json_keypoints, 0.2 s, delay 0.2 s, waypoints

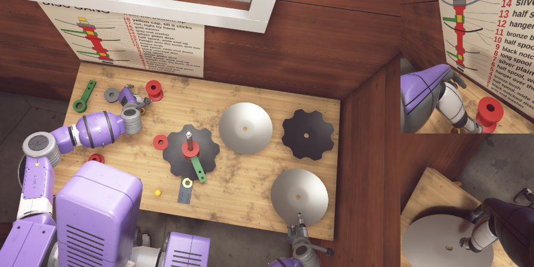R 291 -581 40, 91 1 -42, -42 0 -91, 20, tips 15 34 124, 24 68 126, 6 69 126, -10 40 66. L 662 112 134, 50 -28 -82, -50 -87 -1, 55, tips 15 1 125, 15 -95 125, 7 -43 74, -10 -41 66. Base. Camera 219 -202 1349, 25 4 -97, 17 -99 0
{"right": {"points": [182.0, -581.7, 90.4, 299.1, -580.9, 57.7, 282.4, -580.8, 21.8], "thumb": [15.2, 33.8, 124.4], "index": [23.7, 68.0, 126.0], "middle": [6.1, 68.8, 126.1], "ring": [-9.9, 40.1, 65.7]}, "left": {"points": [602.3, 145.5, 233.0, 643.0, 79.5, 134.1, 680.4, 144.5, 134.5], "thumb": [15.3, 1.0, 124.5], "index": [15.1, -94.7, 125.4], "middle": [6.5, -43.3, 73.8], "ring": [-9.9, -40.5, 65.9]}, "base": [0.0, 0.0, 0.000]}

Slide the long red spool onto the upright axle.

{"right": {"points": [182.3, -581.1, 91.5, 297.6, -580.8, 54.8, 284.2, -580.9, 26.3], "thumb": [15.3, 40.2, 124.4], "index": [23.4, 65.1, 125.4], "middle": [6.1, 66.9, 125.7], "ring": [-9.7, 40.0, 64.5]}, "left": {"points": [601.5, 145.1, 233.3, 642.3, 79.1, 134.4, 679.6, 144.0, 134.8], "thumb": [15.3, 1.2, 124.5], "index": [15.1, -94.9, 125.4], "middle": [6.5, -43.6, 73.4], "ring": [-9.9, -40.7, 65.7]}, "base": [-0.7, -0.1, 0.000]}
